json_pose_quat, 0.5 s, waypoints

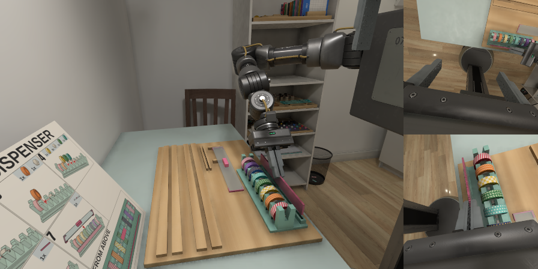R 384 -61 72, -5 69 -72, 100 7 0, 3. L 365 174 391, 0 0 -100, 0 -100 0, 110. Camera 607 422 389, -4 -93 -37, -100 6 -4
{"right": {"position": [0.384, -0.061, 0.072], "rotation": [0.272, -0.632, -0.679, -0.255], "gripper": 0.003}, "left": {"position": [0.365, 0.174, 0.391], "rotation": [0.000, -1.000, -0.001, 0.000], "gripper": 0.110}}

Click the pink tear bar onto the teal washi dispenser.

{"right": {"position": [0.383, -0.061, 0.062], "rotation": [0.271, -0.634, -0.680, -0.250], "gripper": 0.000}}
